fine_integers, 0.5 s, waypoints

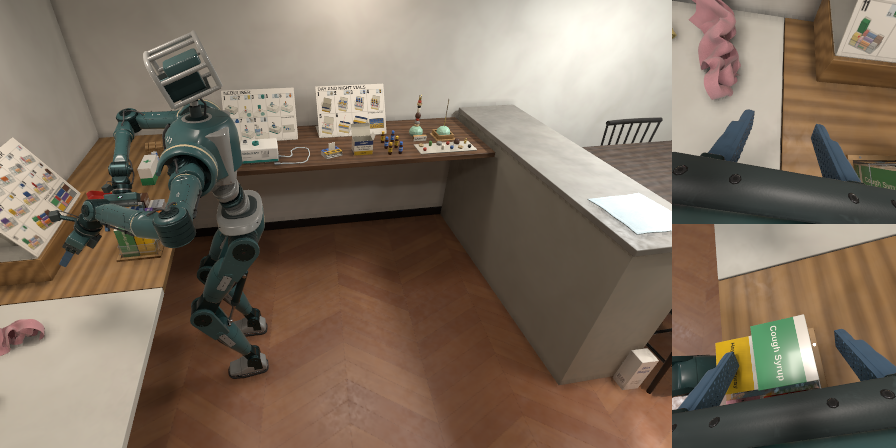R 336 113 920, -1 60 -80, 100 2 0, 110. L 411 349 993, 63 -9 -77, -14 -99 0, 66. Base. Camera -227 1397 1776, -14 -80 -58, -99 16 1
33578,11286,92020,-18297,-18624,-6164,11000,41105,34877,99340,29058,-2131,10470,6614,0,0,0

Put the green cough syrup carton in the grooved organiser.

33627,10343,97908,-18574,-18398,-6264,11000,41106,34875,99344,29058,-2132,10471,6614,0,-5,-1
